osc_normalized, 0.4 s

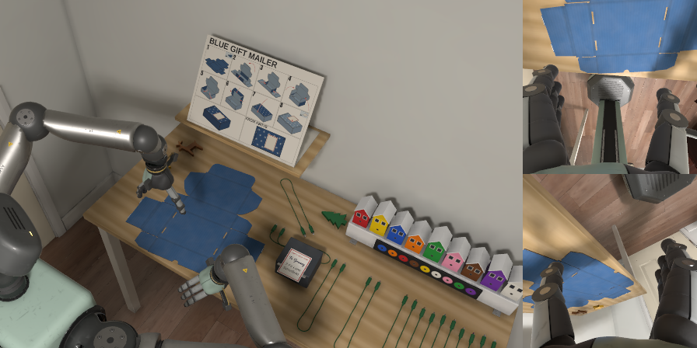R 438 -199 886, 4 39 -92, -88 45 15, 126, tips 0 -75 145, 23 74 147, 0 74 147, -23 74 147. L 558 46 1014, 0 0 -100, 0 -100 0, 126, tips 0 76 145, 23 -74 147, 0 -74 147, -23 -74 147. Base. Camera -123 -682 2243, 57 32 -75, 52 -85 3

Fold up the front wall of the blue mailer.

[0.054, 0.084, 0.022, -0.210, -0.136, 0.363, -1.00, 0.000, 0.000, 0.000, 0.000, 0.000, 0.000, 0.000, 0.000, 0.000, 0.000, 0.000, 0.000, 0.000, 0.000, 0.000, 0.000, 0.000, 0.000, -1.00, 0.000, 0.000, 0.000, 0.000, 0.000, 0.000, 0.000, 0.000, 0.000, 0.000, 0.000, 0.000, 0.000, 0.000, 0.000]
